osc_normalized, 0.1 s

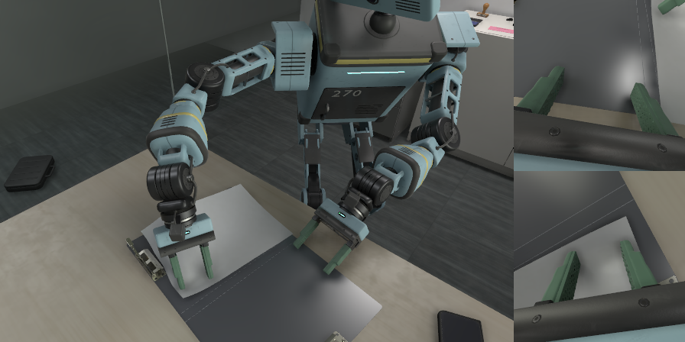R 708 -509 19, 44 17 -88, 36 -93 0, 49. L 665 -254 16, 51 -70 -50, -81 -59 0, 80. Camera 1151 -412 645, -78 5 -62, 6 100 0

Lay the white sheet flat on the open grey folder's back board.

[0.003, -0.001, 0.000, 0.000, 0.000, 0.000, 0.10, 0.000, -0.001, 0.000, 0.000, 0.000, 0.000, -0.46]
